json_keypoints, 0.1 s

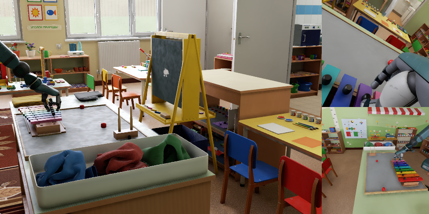R 299 418 102, -8 10 -99, 65 76 3, 14, tips 16 27 124, 15 68 126, 7 44 68. Base. Camera 1766 -511 534, -62 74 -25, 76 64 0
{"arm": {"points": [309.2, 405.3, 221.3, 288.3, 405.0, 102.0, 310.1, 430.7, 102.9], "thumb": [15.8, 26.8, 124.5], "index": [15.1, 67.5, 125.8], "middle": [6.8, 43.5, 67.5]}, "base": [0.0, 0.0, 0.000]}

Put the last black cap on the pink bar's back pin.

{"arm": {"points": [308.7, 405.6, 227.9, 287.7, 405.2, 108.5, 309.7, 431.1, 109.4], "thumb": [16.0, 25.8, 124.5], "index": [15.5, 67.1, 125.8], "middle": [6.8, 43.5, 71.6]}}
